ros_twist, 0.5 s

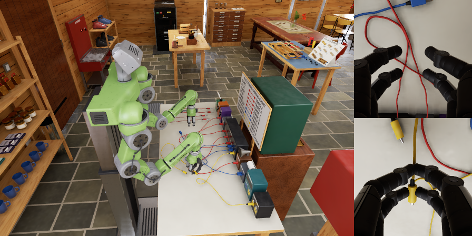R 369 -45 879, 0 0 -100, 88 48 0, 0, tips 18 -2 147, 18 6 148, -18 10 145, -18 -13 145. L 399 413 903, 0 0 -100, 0 100 0, 30, tips 18 23 147, 18 -23 147, -18 -23 147, -18 23 147. Base. Camera 238 -949 1918, 3 82 -57, 100 -6 -3

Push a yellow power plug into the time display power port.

right_twist: {linear: {x: 0.192, y: -0.155, z: -0.001}, angular: {x: 0.02, y: 0.02, z: 1.01}}
right_gripper: {position: 0.000}
right_thumb: {thumb_x: 0.000, thumb_y: 0.000, thumb_z: 0.000}
right_index: {index_x: 0.000, index_y: 0.000, index_z: 0.000}
right_middle: {middle_x: 0.000, middle_y: 0.000, middle_z: 0.000}
right_ring: {ring_x: 0.000, ring_y: 0.000, ring_z: 0.000}
left_twist: {linear: {x: 0.001, y: 0.000, z: 0.000}, angular: {x: 0.00, y: 0.00, z: 0.00}}
left_gripper: {position: 0.030}
left_thumb: {thumb_x: 0.000, thumb_y: 0.000, thumb_z: 0.000}
left_index: {index_x: 0.000, index_y: 0.000, index_z: 0.000}
left_middle: {middle_x: 0.000, middle_y: 0.000, middle_z: 0.000}
left_ring: {ring_x: 0.000, ring_y: 0.000, ring_z: 0.000}
cmd_vel: {linear: {x: 0.000, y: 0.000}, angular: {z: 0.000}}
